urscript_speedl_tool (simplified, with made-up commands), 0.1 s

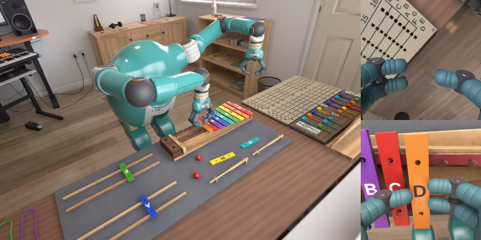R 58 585 799, 1 100 -1, -82 0 -57, 16, tips 0 -18 130, 12 15 131, -12 15 131. L 357 489 1102, 0 100 0, -95 0 31, 28, tips 0 23 129, 12 -22 130, -12 -22 130. Base. Camera 662, -4 57 82, 100 7 0

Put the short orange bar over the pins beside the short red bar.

right: speedl(in_tool([-0.008, 0.004, 0.012, 0.00, 0.00, 0.00]), a=5)
right: rq_move(253)
right: set_thumb([0.000, 0.000, 0.000])
right: set_index([0.000, 0.000, 0.000])
right: set_middle([0.000, 0.000, 0.000])
left: speedl(in_tool([0.000, 0.000, 0.000, 0.00, 0.00, 0.00]), a=5)
left: rq_move(198)
left: set_thumb([0.000, 0.000, 0.000])
left: set_index([0.000, 0.000, 0.000])
left: set_middle([0.000, 0.000, 0.000])
set_base([0.000, 0.000, 0.00])
